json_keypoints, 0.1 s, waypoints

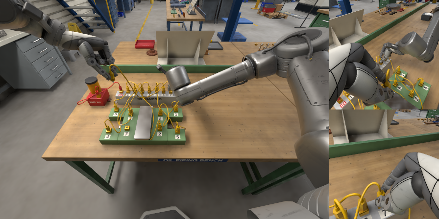R 701 -135 110, 41 30 -86, 64 -77 4, 1, tips 17 38 134, 17 62 136, 7 49 66, -11 47 60. L 533 105 314, -36 -37 -86, -72 70 0, 2, tips 16 -36 135, 17 -60 137, 7 -49 68, -11 -47 60. Base. Head -9 46. Camera 132 -11 536, 69 -11 -72, -15 -99 0
{"right": {"points": [651.2, -170.2, 213.7, 694.0, -126.7, 109.9, 707.2, -142.4, 110.7], "thumb": [16.5, 38.4, 134.5], "index": [17.3, 61.7, 136.0], "middle": [7.2, 48.6, 66.4], "ring": [-10.8, 46.8, 60.4]}, "left": {"points": [576.0, 149.2, 417.1, 525.0, 112.6, 314.2, 541.0, 97.1, 314.3], "thumb": [16.1, -36.0, 135.0], "index": [17.4, -59.9, 136.6], "middle": [6.7, -48.9, 67.9], "ring": [-11.0, -47.2, 60.3]}, "base": [0.0, 0.0, 0.000], "head": [-0.151, 0.801]}

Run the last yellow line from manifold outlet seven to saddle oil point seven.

{"right": {"points": [652.1, -171.8, 198.3, 693.6, -127.7, 94.2, 706.4, -143.0, 94.8], "thumb": [21.4, 76.9, 115.6], "index": [25.5, 23.9, 114.2], "middle": [7.2, 48.9, 66.8], "ring": [-10.7, 46.1, 60.3]}, "left": {"points": [578.5, 148.3, 416.1, 528.1, 110.9, 313.2, 542.4, 97.0, 313.3], "thumb": [11.1, -59.0, 127.0], "index": [21.1, -38.6, 128.3], "middle": [6.6, -48.4, 67.5], "ring": [-11.0, -47.2, 60.4]}, "base": [-0.2, 0.2, 0.001], "head": [-0.162, 0.800]}
